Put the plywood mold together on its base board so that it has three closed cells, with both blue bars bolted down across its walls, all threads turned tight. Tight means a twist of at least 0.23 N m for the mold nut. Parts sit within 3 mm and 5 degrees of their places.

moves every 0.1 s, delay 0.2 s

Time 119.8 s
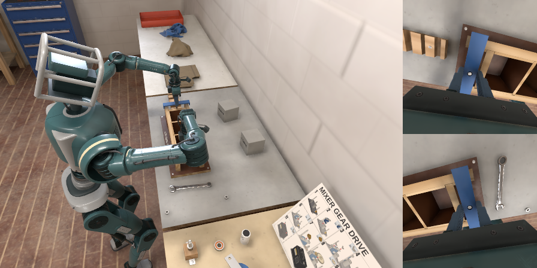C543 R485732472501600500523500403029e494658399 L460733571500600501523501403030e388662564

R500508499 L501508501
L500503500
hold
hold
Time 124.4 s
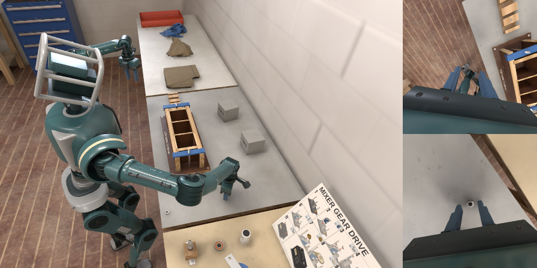C543 R532763426501600500471500404035e491674372 L400696576500600501592501462043e328660566

R500502500
R500501500
R500500500500500499465
R500500500
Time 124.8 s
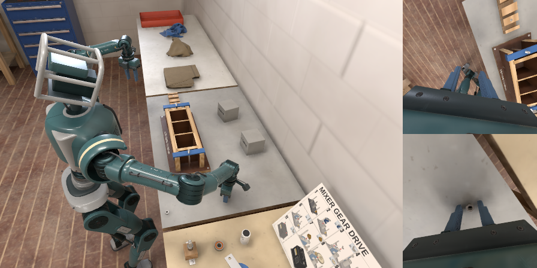C543 R532765426501600500471500404035e491674373 L400696576500600501592501462043e328660566

hold
hold
hold
hold
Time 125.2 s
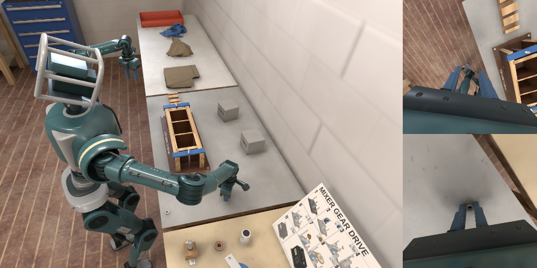C543 R532765426502600500471500404017e491674373 L400696576500600501592501462043e328660566

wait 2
R500492500
R500483501500499500500
R499475502500498500500
R498472503500496501500
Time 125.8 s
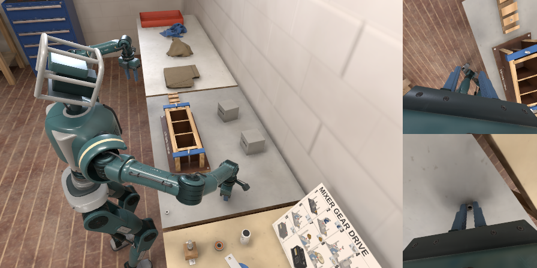C543 R532763426502600500471501404016e491673371 L400696576500600501592501462043e328660566

R497473505500493501500
R495477508500490500500
R492476513500483500500
R488473518500475500500
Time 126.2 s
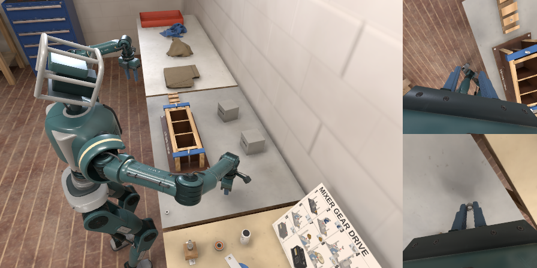C543 R531752427501600500479500402016e490669369 L400696576500600501592501462043e328660566

R484473526500466500500e502487508
R481476530500459500500e504487514
R480480532499456500500
R480484533500456500500
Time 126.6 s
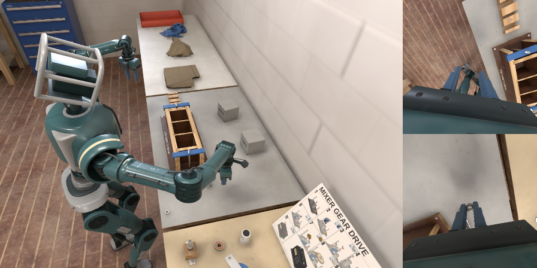C543 R525741437501600501521500402016e491664373 L400696576500600501592501462043e328660566

R479488533500456500500
R479490533500456500500
R479490533500456500500
R479490533500456500500e504494526
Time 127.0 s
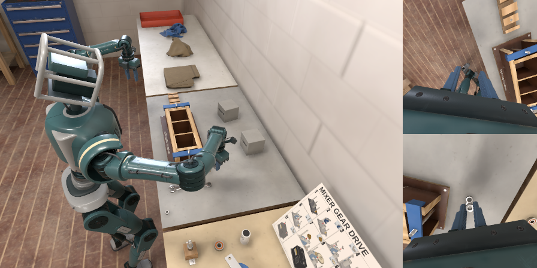C543 R516734451502600500577499436016e493662382 L400696576500600501592501462043e328660566

R480491533500456500500e503493527
R480491533500456500500
R480490532500456500500
R480490532500456500500
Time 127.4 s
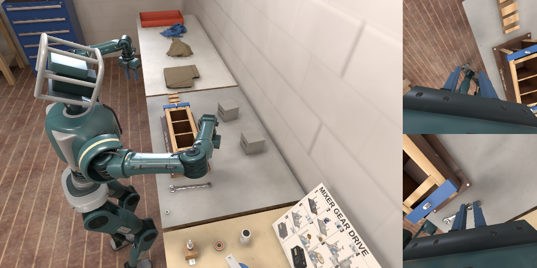C543 R507730465501600500600499497016e494660393 L400696576500600501592501462043e328660566

R479490533500455500500
R479491533500456500500
R480491533500456500500e496496532
R480490533500456500500
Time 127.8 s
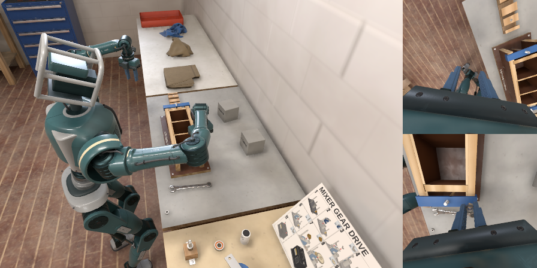C543 R498726479501600500580499559016e494659406 L400696576500600501592501462043e328660566

R480490533500455500500
R480491533500456500500
R480491533500456500500
R479490534500455500500
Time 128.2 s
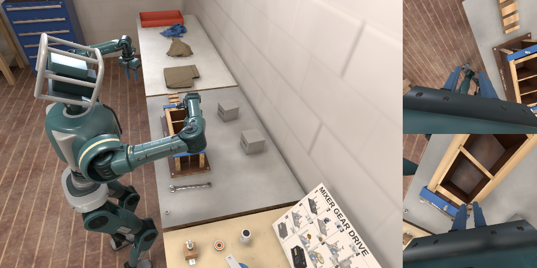C543 R489721494501600500527500596016e491659420 L400696576500600501592501462043e328660566

R479490533500455500500
R480491533501456500500
R481491531501458500500
R482492529500460499500
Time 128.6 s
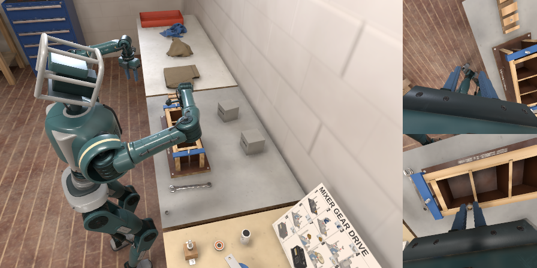C543 R479717508501600500462500592016e486659434 L400696576500600501592501462043e328660566

R486493523500470499500
R491496514500481500500
R497498506500491500500
hold
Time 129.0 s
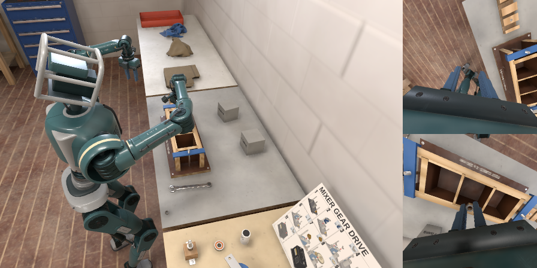C543 R472714519501600500422501562016e480660444 L400696577500600501592501462043e328660566

R500500500
hold
hold
B499500494
B497500483
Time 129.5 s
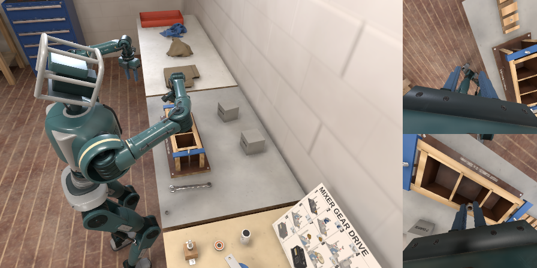C543 R472714520501600500419501558016e479660445 L400696576500600501592501462043e328660566

B495500469
B493500457
B491500448
B489501439
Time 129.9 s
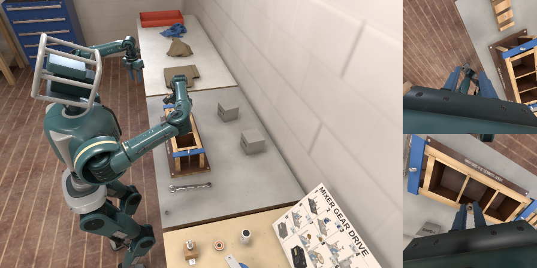C543 R477714511501600500424501565016e478660435 L409696573500600501589501454043e337660569

B488501432
B488501426
B487501423
B487501423
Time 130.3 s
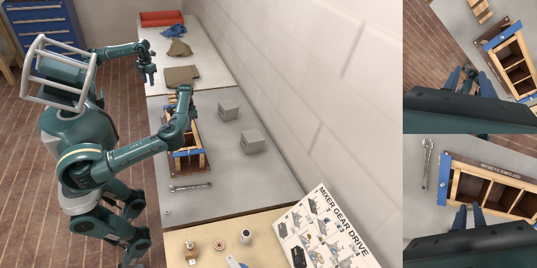C543 R484714487501600500438501579016e470660412 L431696562500600501578501438043e359660572

B487501425
B488501428
B489501433
B490501441
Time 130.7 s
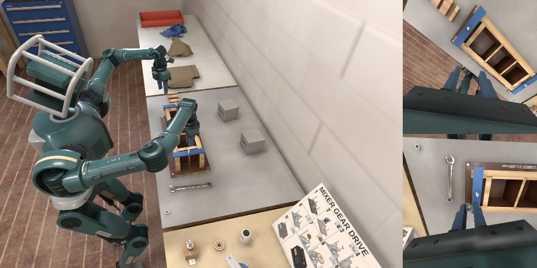C543 R487714459501600500458501591016e457660389 L452696544500600501562501421043e385660570

B492501451
L500500501 B493500461
B495500473
B498500485
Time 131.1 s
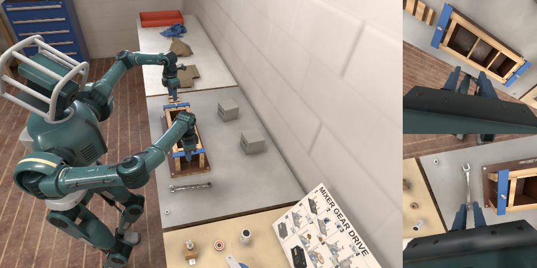C543 R485714440501600499472501596016e445660376 L464696529500600501549501413043e401660565

hold
hold
hold
hold
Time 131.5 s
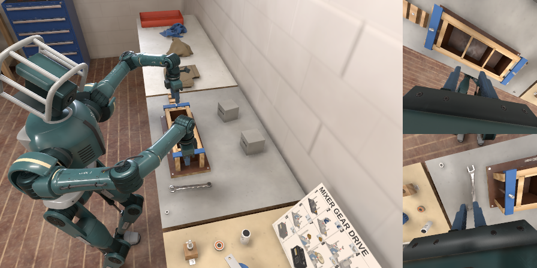C543 R485714437501600499475501597016e443660374 L466696527500600501547501412043e404660564

hold
hold
R498499495500506500500 L500503493500500500492
R495498488500513500500 L499506483500499500500
R491496476500524500500 L498511467500498500500
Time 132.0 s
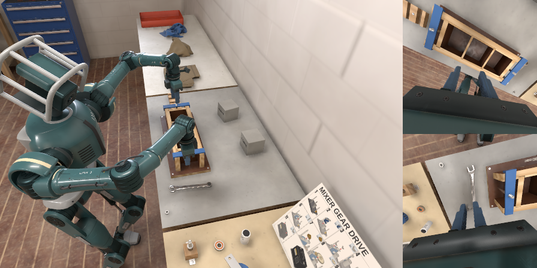C543 R485714437501600499475501597016e443660373 L466696526500600501547501412042e404660564

R488494467500534500500 L498516454500497500500
R486493462501540500500 L497519447500496500500
R484493460501543500500 L497520444499496500500e528481481
R484493458500545501500 L497521442499496500500e533481475
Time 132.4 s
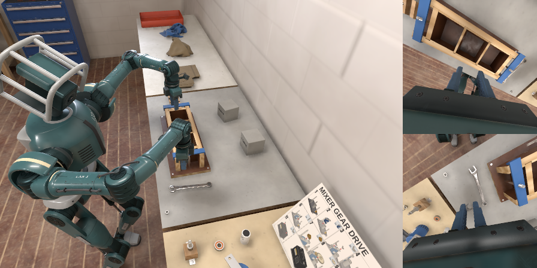C543 R481712426502600499516500599016e440657359 L465701511500600502550501413035e412656560

R484493458500545501500 L497520442499496500500e536484470
R484493459500544501500 L496521441499497500500e538487465
R484493460500544500500 L497521441499497500500e538489461
R484493459500544500500 L497521441499496500500e537492457
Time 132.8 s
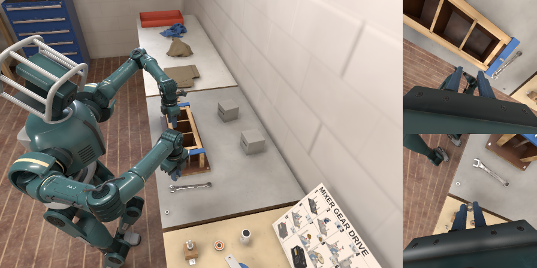C543 R474709408501600500573499568016e432653341 L464710486500600502555501417035e428648547

R484493459500545501500 L497520442499496500500e535495453
R484493459500545501500 L497520441499496500500e533500449
R484493459500544500500 L497521441499496500500e529502446
R484493459500544500500 L497521442499496500500
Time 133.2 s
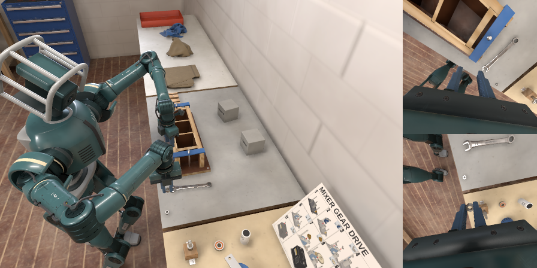C543 R467706390501600500600499508016e421651327 L463719461500600502559501420035e443646527

R484493459500545501500e468497475 L498521442499496500500
R485493459500545501500e467498477 L498523442499497500500
R485493460500544500500 L498525444499497500500
R484493460500543500500 L498529446499496500500
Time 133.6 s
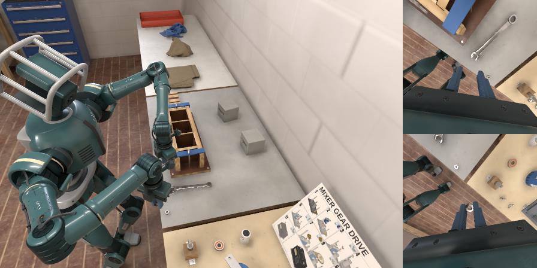C543 R460703372501600500583499445016e406650315 L462729436499600501564501423035e453650502

R484493460500544500500 L498531449499496499500
R485493460500544501500 L498533458500497499500
R485493459500544501500 L500533469
R485492459499544501500e470508489 L501532481499499500500
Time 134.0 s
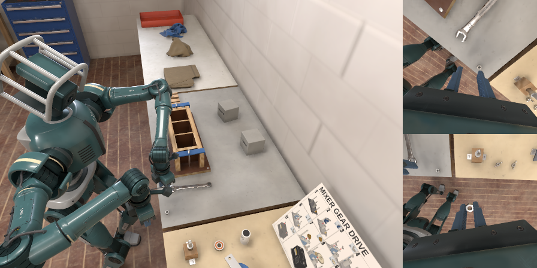C543 R454700354501600501532500405016e392654307 L460741414499600501568501427035e455660480

R485493460499544500500e470507491 L501529491
R486493462500542500500 L501524497
R487493464500539500500 L501519500
R490495473500528501500 L501511500
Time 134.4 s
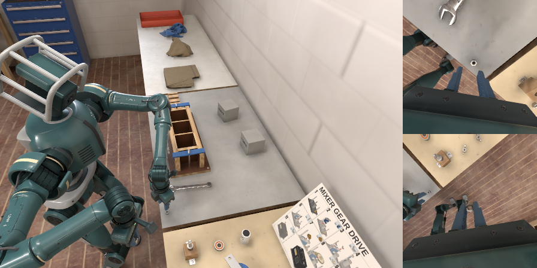C543 R447697337501600500467501406016e379658303 L460755407499600501569501427035e455668473

R494497484500518501500
R497499493499509500500
L501500500
R500500500
